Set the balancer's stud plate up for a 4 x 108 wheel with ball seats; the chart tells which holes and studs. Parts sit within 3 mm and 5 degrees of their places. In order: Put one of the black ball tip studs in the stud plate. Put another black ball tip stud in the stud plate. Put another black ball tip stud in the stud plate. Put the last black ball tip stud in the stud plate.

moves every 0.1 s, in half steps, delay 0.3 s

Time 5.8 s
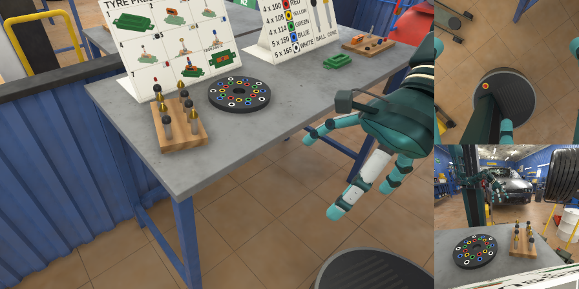C542 R548583323467594504547513587148t500416653i573542653m427542653e640546345

hold
R498498505503496501500t500506500i495497500m505497500
R494498513508490503500t500512500i490494500m510494500
R490496523515484505500i490494500m510494500
R488496530520480507500t500509500i491495500m509495500
R487494537523476508500t500506500i491495500m509495500
R485492543525474509500t500505500i491495500m509495500
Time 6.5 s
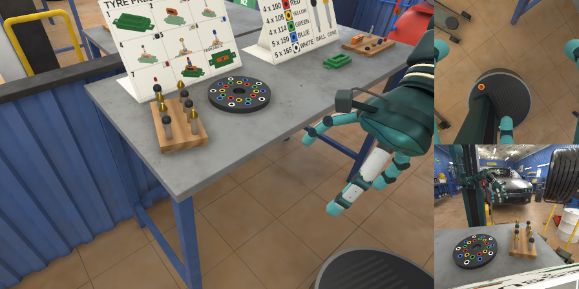C542 R548583325465594506543511590135t500424653i566538653m434538653e639546345

R482492546525474509500t500505500i491495500m509495500
R482494548524474508500t500507500i491495500m509495500
R480494549524474508500t500508500i490495500m510495500
R480492549525474509500t500508500i490494500m510494500
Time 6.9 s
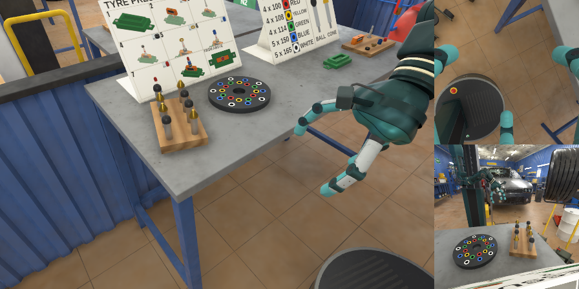C542 R544581334457589514526497597113t500433653i555532653m445532653e638546344

R482492548525474509500t500508500i490494500m510494500
R482494548525474509500t500508500i490494500m510494500
R482494548525474509500t500508500i490494500m510494500
R480492549525474509500t500508500i489494500m511494500
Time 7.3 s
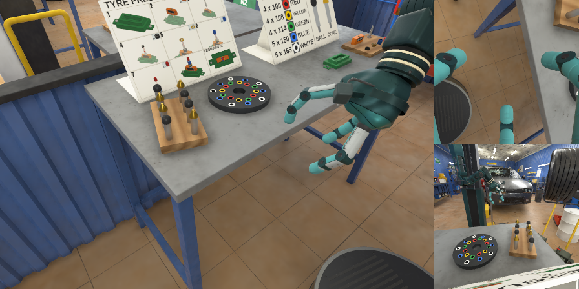C542 R540580344448583520508481598090t500442653i544526653m456526653e635546345

R481492550525472509500t500511500i489494500m511494500
R481494550524474508500t500512500i489494500m511494500
R482494548525474509500t500512500i495497500m505497500
R482492546525474509500t500513500i496498500m504498500
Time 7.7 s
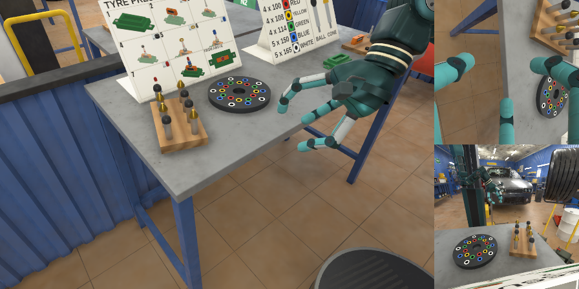C542 R536578355438575524491463593066t500451653i533519653m467519653e633545345

R485494543524474508500t500504499i497498499m503498499
R487496537524476508500t500510497i486492494m514492494
R488496530521480509500t500503500i499499500m501499500
R492496523517482506500t500505499i495497498m505497498
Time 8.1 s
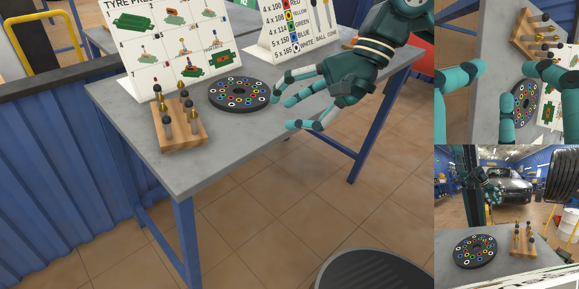C542 R531576365429566523476447581044t500467653i525514653m475514653e630545347

R495498515512488504500t500512496i489494494m511494494
Rt500499500i503502501m497502501
Rt500499502i507504503m493504503
hold
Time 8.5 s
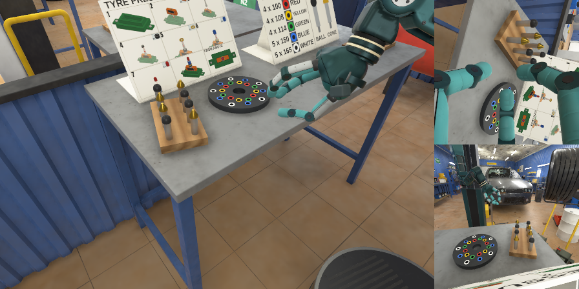C542 R529575370422559521468434568031t500472652i519511651m481511651e629545348

hold
B504500502
B513500506
B526500513
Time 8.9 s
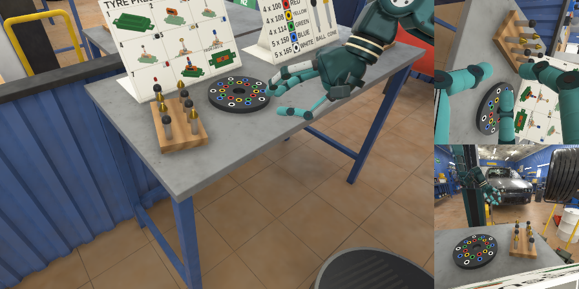C542 R529576371422559521468434568036t500473653i522513652m478513652e629545348

B538501520
B549501525
R494504506 B557501528
B563502531
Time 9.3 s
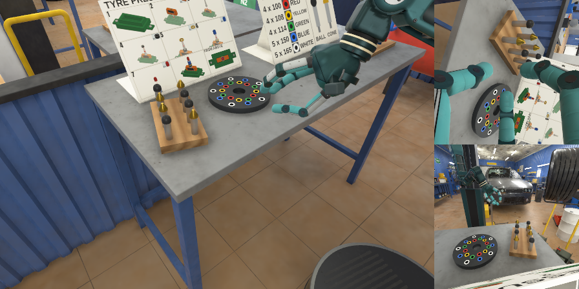C542 R526575373421558519467433566037t500473653i523513653m477513653e626545353

R498500501 B565502534
B565502532
B562502530
B556502528
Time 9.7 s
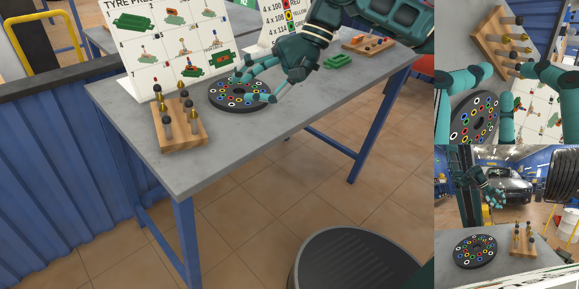C542 R511576386420559512461434564037t500473653i523513653m477513653e614545372

B548501523
B537501517
B525500512
R505498495 B512500506
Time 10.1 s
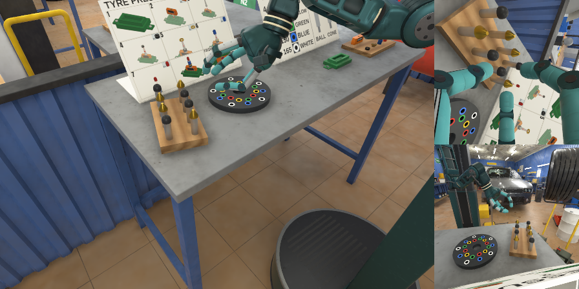C542 R495576397419559505455434560037t500473653i523513653m477513653e599545392

hold
hold
hold
hold
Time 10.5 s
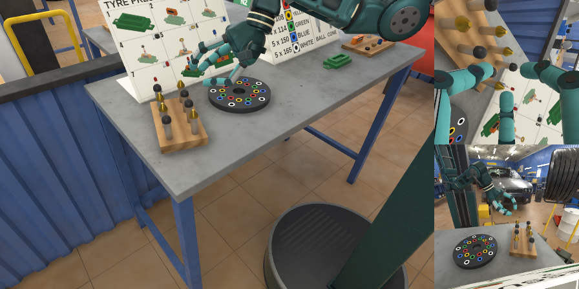C542 R489576401419559502453434559037t500473653i523513653m477513653e592545401

hold
hold
hold
hold
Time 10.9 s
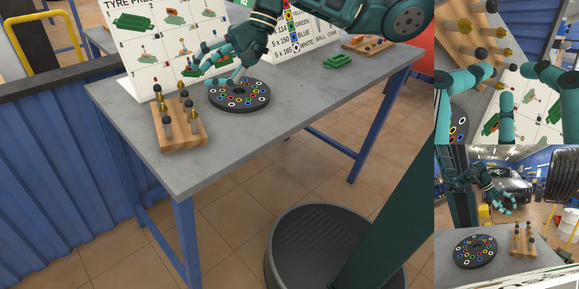C542 R490575400419559503454434559037t500473653i523513653m477513653e592545401

R491516495
R479536493500498500500
R471550492
R469556493
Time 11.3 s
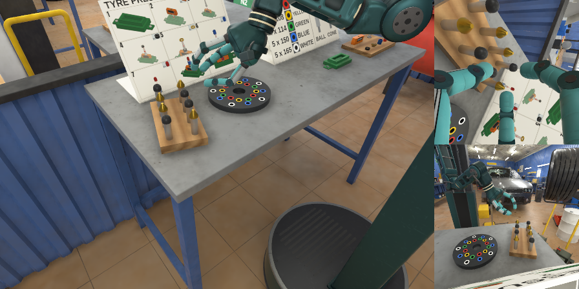C542 R490576400419559503454434559037t500473653i523513653m477513653e592545401

R471556492500498500500
R477552493
R485540496
R494530499
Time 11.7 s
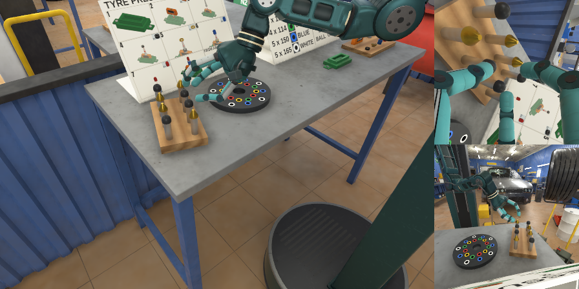C542 R483587398419559502453434558037t500473653i523513653m477513653e588544401

R496520503
R496510503
hold
hold
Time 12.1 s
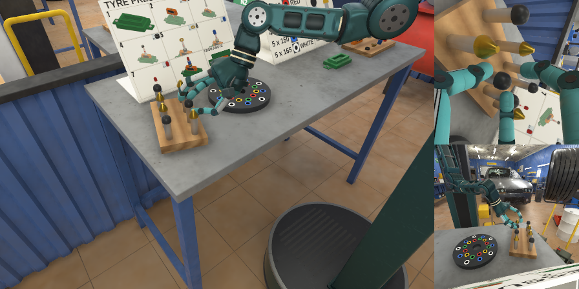C542 R480595398419559501453433558037t500473653i523513653m477513653e585544401

R500500502t500504500i497498500m503498500
Rt500506500i495497500m505497500
R500500500t500506500
Rt500506500i495497500m505497500
Rt500506500i495497500m505497500
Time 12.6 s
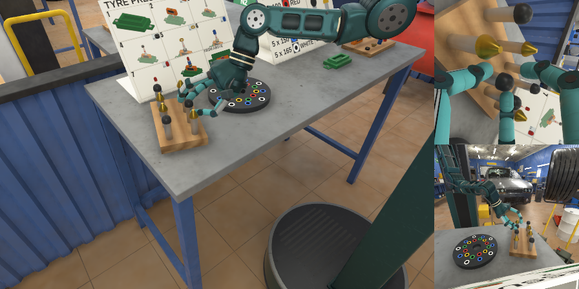C542 R480595398419559501453434558037t500473653i523513653m477513653e584544401

Rt500506500i495497500m505497500
Rt500500499i495497499m501500499
Ri495497500
Ri495497500
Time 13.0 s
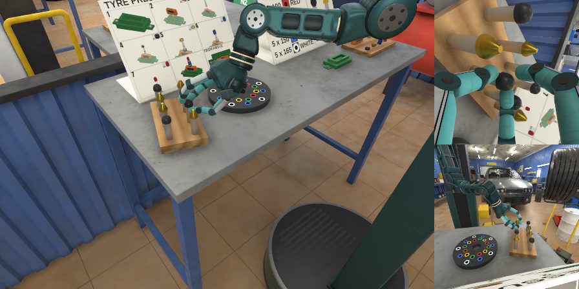C542 R480595398419559501453434558023t500480653i517510653m482510653e584544401

Rt500505499i498499499m505497498
Rt500509497i494496496m510494496
Rt500511496i492495494m512492495
R500498500
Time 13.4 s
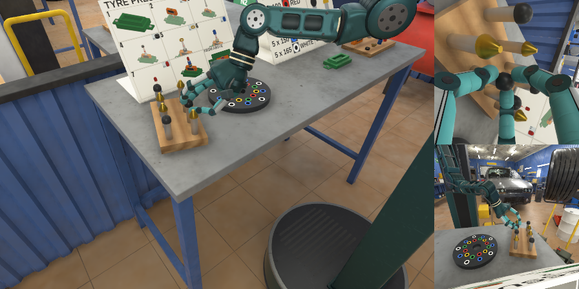C542 R480595398419559501453434558021t500480653i513507653m482511653e584544401

R500490500m511493495
R500482500m511493495
R500470500i492495495m512493494
R500464500i491495495m512492494
